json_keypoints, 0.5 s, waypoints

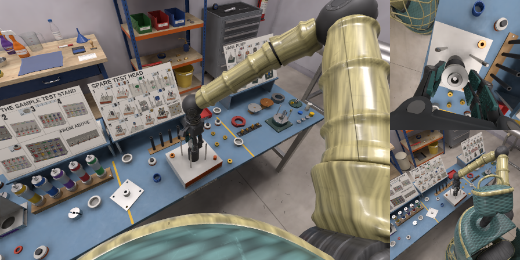R 649 -168 195, 0 0 -100, 96 29 0, 53. Head -16 48. Camera 126 -23 885, 64 -19 -74, -28 -96 0
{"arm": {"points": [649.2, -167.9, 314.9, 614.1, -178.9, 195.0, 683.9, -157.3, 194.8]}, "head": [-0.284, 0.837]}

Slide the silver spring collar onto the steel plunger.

{"arm": {"points": [648.4, -167.1, 271.9, 618.0, -176.7, 151.9, 678.8, -158.1, 151.9]}}
